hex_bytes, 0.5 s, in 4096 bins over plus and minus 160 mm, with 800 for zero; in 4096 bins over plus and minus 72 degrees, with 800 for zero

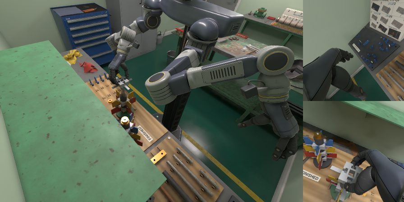R -129 497 597, 23 94 -25, -75 0 -67, 50, tips 15 12 124, 23 77 125, 6 77 125, -10 43 56, -22 42 51. L 353 368 200, 0 100 0, -52 0 86, 96, tips 15 12 123, 21 -106 124, 4 -106 125, -13 -107 122, -28 -104 102. Base. Camera 791, 5 74 68, 100 -7 0

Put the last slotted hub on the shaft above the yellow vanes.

7BA8278BA7FA7FB7EEA0F800800800800800800800800800800800800800800800800800800800800800000800800800800800800800800800800800800800800800800800800
